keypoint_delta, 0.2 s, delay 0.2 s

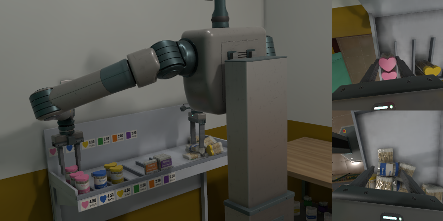R 136 563 1976, -3 100 -8, -33 6 94, 98. L -450 551 1622, 0 100 -1, 79 0 62, 60. Base. Camera 630, -1 19 98, 100 5 0

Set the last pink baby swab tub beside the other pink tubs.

R500508499498500507503499492 L504512495495501498502501503 B500500500
